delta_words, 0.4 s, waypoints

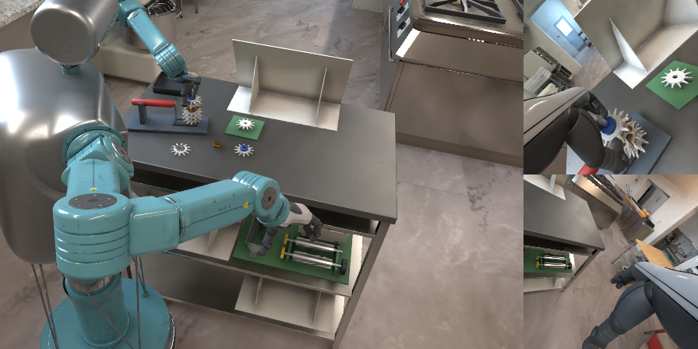R 117 707 601, 0 100 0, 88 0 47, 96, tips 15 -12 123, 21 106 124, 4 106 125. L -170 796 1267, 4 100 -1, -24 0 -97, 27, tips 16 -18 106, 16 -76 107, 6 -43 74. Base. Camera 904, 6 66 75, 100 -9 0

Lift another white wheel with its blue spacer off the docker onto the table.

R right 0 L up 5 close 17t501489498i502511497m500500495 B500500500
